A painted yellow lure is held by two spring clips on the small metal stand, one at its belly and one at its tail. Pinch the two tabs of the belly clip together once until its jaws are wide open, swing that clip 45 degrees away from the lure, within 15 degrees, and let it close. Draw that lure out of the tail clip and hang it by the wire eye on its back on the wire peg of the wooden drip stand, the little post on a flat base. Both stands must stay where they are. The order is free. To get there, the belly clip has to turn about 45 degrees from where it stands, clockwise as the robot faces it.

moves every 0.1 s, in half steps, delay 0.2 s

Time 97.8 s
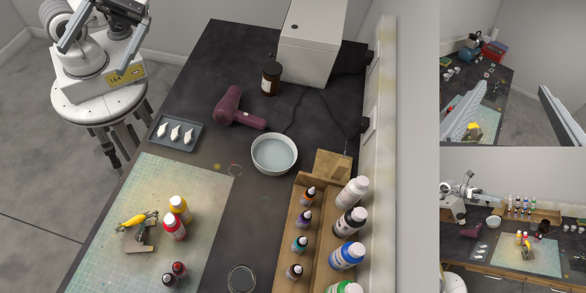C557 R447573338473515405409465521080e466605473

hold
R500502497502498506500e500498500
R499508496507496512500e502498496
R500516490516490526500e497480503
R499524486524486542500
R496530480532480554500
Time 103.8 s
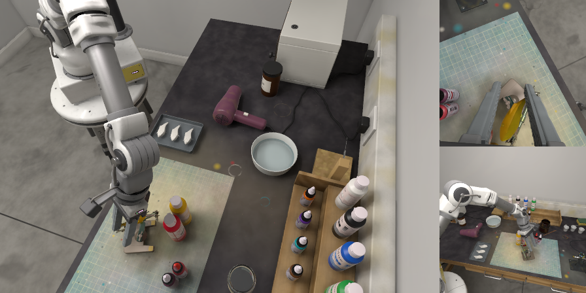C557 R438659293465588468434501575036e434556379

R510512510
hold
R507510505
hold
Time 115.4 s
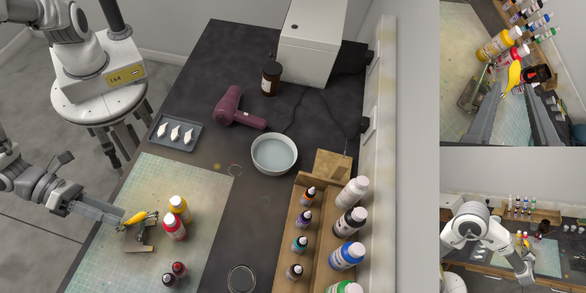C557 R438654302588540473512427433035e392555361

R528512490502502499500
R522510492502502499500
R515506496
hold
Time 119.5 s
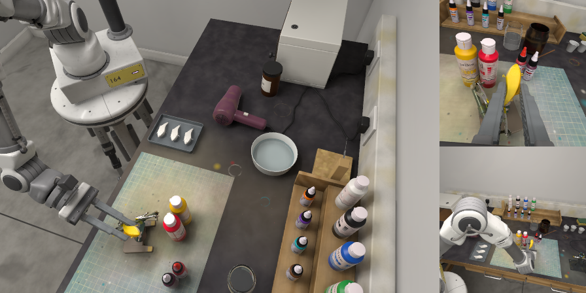C557 R443658295579550464460496408020e395554363

R502496499517512496500
R500496500512508498500
hold
R502500499
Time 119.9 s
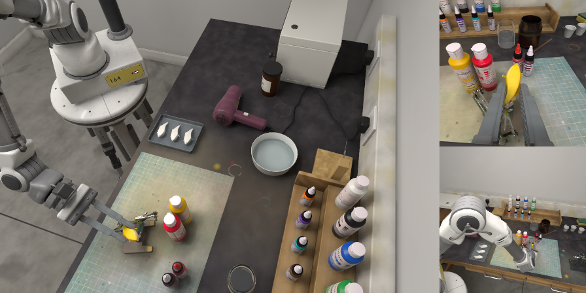C557 R443658294577553463452510413020e395553364

hold
hold
R501494502
R501486502500500503500
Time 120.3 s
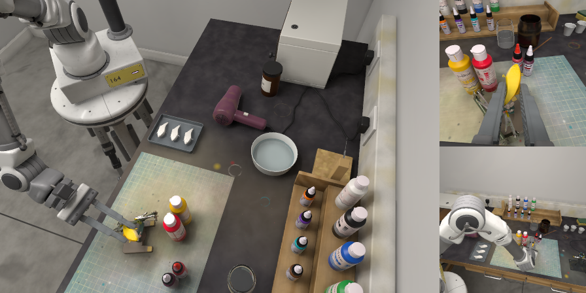C557 R443658294577553463452510413020e395553364

R502474499499498508500
R500464500499498514500
R503450503498496523500
R505444506499494530500
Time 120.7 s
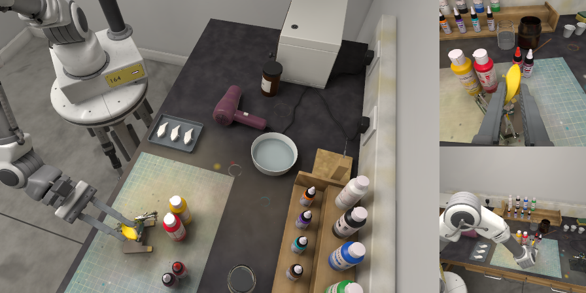C557 R444652294574557464452506412020e396548369

R516446513499494537500
R529454523496492539500
R548468533493490539500
R564482540492490535500
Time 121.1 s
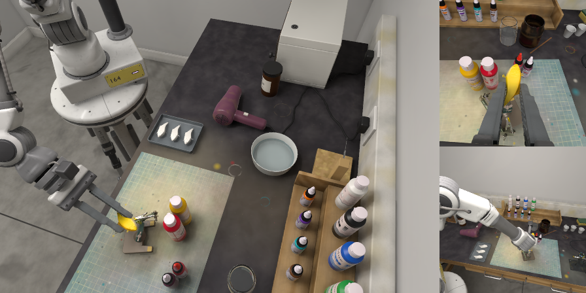C557 R447641297559573466457493410020e402538383

R581492547490488526500
R590498550487488521500
R593502550484488516500
R597500552480486511500
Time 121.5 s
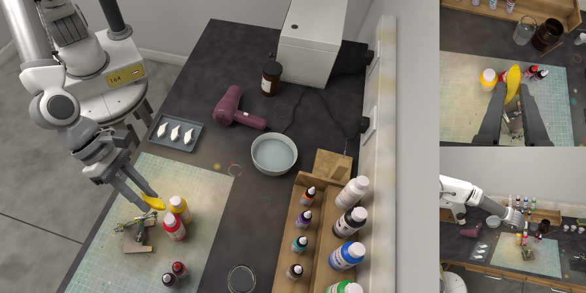C557 R464639307545582464468477408020e411535394

R593498550475486508500
R596498550473488505500
R597498552470488501500
R598496549467488501500
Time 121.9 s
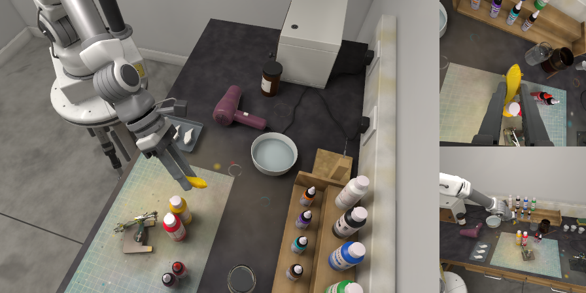C557 R487638320545576453480457412020e418535401

R595496546464490504500
R599498548464490504500
R596504547463492505500
R594508547464494507500
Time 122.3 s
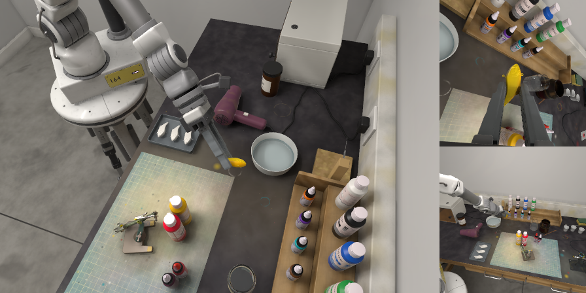C557 R506638329547564440487437423020e426537403

R593514550464494509500e585544534
R591518547465496511500
R592520548467498514500
R592522548469498516500
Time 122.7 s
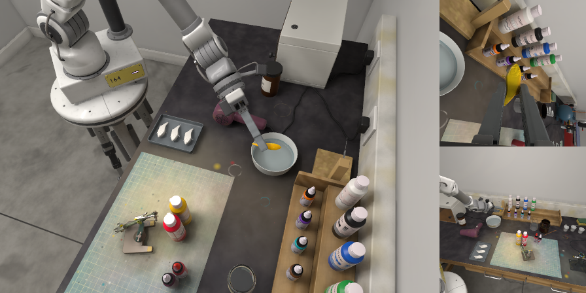C557 R526641340546549426495419442020e443547409

R590522550473498517500
R587522545476500518500
R583524541480500517500
R579526536485498513500
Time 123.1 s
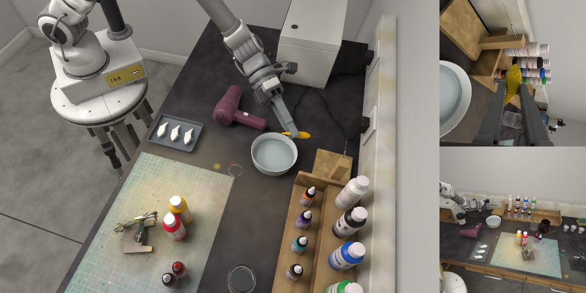C557 R548647351540538416508408462020e460562417

R569524526491498508500
R561524520494500505500
R550522513
R537518511
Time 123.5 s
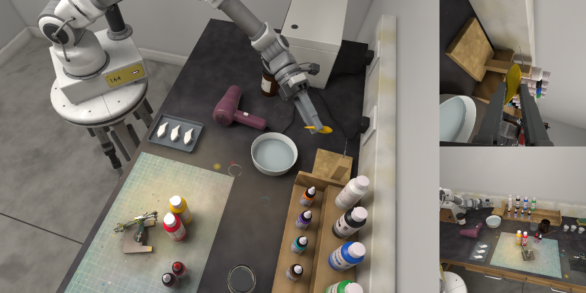C557 R561651356538534414513406468020e469578420

R525510505
R515506503
R507504499
R503502500
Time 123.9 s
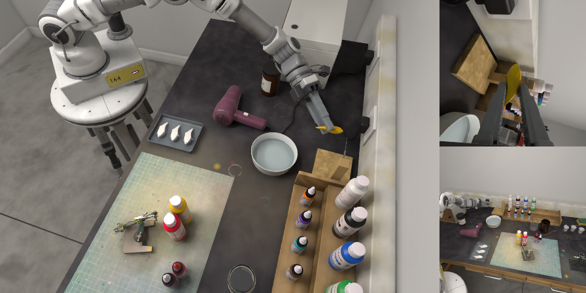C557 R567654358538534414514406469020e472585420

hold
hold
R503500497
R506500492
R511500485500498500500
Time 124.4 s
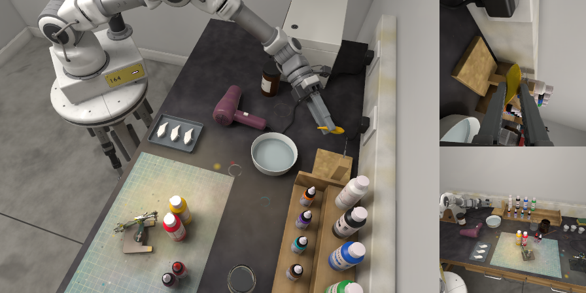C557 R567655358538534414513406469020e472586420

R516498482
R510498481
R504500483
R501500489
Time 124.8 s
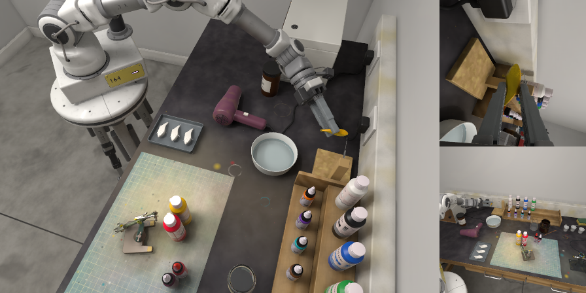C557 R570654355539534414514406469020e473588418

R501500494
R500500497
hold
hold
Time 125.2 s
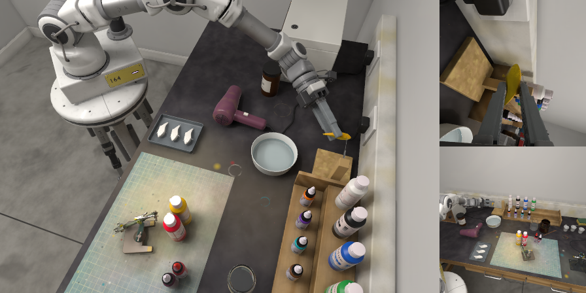C557 R570654353539534414514406469020e473589417

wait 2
R500498497
hold
R500500497
R500502497
